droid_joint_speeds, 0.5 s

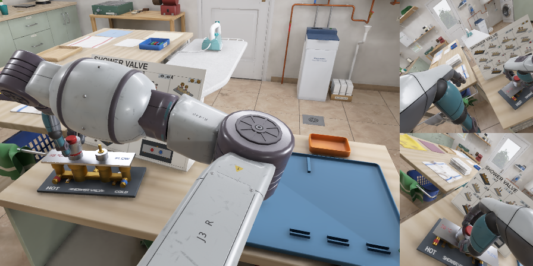R joints 129 19 -80 105 59 -92 76, 733 136 127, 1 0 -100, 99 12 0, 38, tips 21 27 153, 34 84 155, 9 86 155. L joints 133 67 -57 113 81 -98 42, 674 349 314, 0 0 -100, -100 0 0, 119, tips 21 14 152, 30 -130 154, 6 -130 154. Torso joints 274. Camera 165 -341 547, 84 19 -51, 22 -98 -1

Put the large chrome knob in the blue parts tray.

[0.01, 0.00, 0.02, 0.00, 0.02, -0.02, -0.01, 0.84, 0.005, 0.060, -0.017, -0.003, -0.031, -0.007, -0.003, -0.030, -0.009, 0.00, 0.00, 0.00, 0.00, 0.00, 0.00, 0.00, 0.00, 0.000, 0.000, 0.000, 0.000, 0.000, 0.000, 0.000, 0.000, 0.000, 0.000]
